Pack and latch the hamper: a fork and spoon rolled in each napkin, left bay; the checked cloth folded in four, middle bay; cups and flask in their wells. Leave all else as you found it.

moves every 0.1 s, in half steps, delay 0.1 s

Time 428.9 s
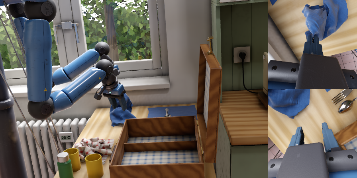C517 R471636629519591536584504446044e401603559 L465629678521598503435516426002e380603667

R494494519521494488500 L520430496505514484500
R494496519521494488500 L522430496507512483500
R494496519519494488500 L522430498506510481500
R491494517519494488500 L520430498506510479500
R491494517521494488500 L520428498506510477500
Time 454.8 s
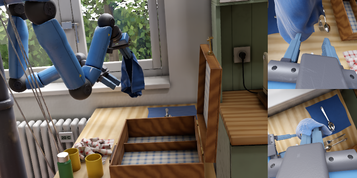C517 R486583663534580550592483464006e434598595 L469617659578556471465500406050e346602662

L505490486
hold
hold
hold
hold
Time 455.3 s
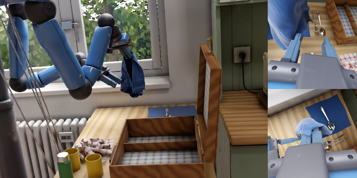C517 R486583663534580550592483464006e434598595 L470614655579553469464500407050e347603663

hold
hold
hold
hold
hold
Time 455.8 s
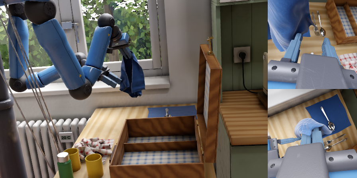C517 R486583663534580550592483464006e434598595 L470614655579553469464500407050e347603663

hold
hold
hold
hold
hold
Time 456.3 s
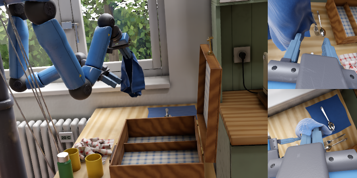C517 R486583663534580550592483464006e434598595 L470614655579553469464500407050e347603663

hold
hold
hold
hold
hold
